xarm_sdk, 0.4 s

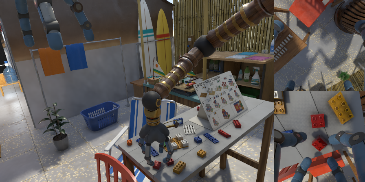R 471 93 59, 0 0 -100, -33 94 0, 73, tips 0 -51 179, 42 0 179, 0 41 179, -41 0 179. L 368 480 633, 0 0 -100, 0 -100 0, 195, tips 0 110 179, 110 0 179, 0 -110 179, -110 0 179. Base. Camera -65 572 642, 75 -57 -33, -63 -77 -10
right.set_servo_cartesian([471.0, 93.1, 58.6, -179.9, -0.3, -160.5])
right.set_gripper_position(317)
right.move_thumb(0.0, -51.4, 179.4)
right.move_index(42.1, 0.1, 179.4)
right.move_middle(-0.4, 41.0, 179.3)
right.move_ring(-40.9, 0.0, 179.2)
left.set_servo_cartesian([368.0, 479.8, 632.8, 179.9, -0.1, -0.1])
left.set_gripper_position(850)
left.move_thumb(0.0, 109.8, 178.8)
left.move_index(109.9, 0.0, 178.8)
left.move_middle(0.0, -109.9, 178.8)
left.move_ring(-109.8, 0.0, 178.8)
base.move(0.0, 0.0, 0.0)

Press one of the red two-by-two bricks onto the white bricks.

right.set_servo_cartesian([470.4, 93.8, 52.7, -180.0, -0.2, -160.6])
right.set_gripper_position(213)
right.move_thumb(0.0, -39.5, 178.4)
right.move_index(32.4, 0.1, 178.5)
right.move_middle(-0.4, 31.3, 178.4)
right.move_ring(-32.0, 0.0, 178.3)
left.set_servo_cartesian([368.1, 480.0, 632.7, 180.0, -0.2, -0.1])
base.move(0.2, 0.0, 0.0)
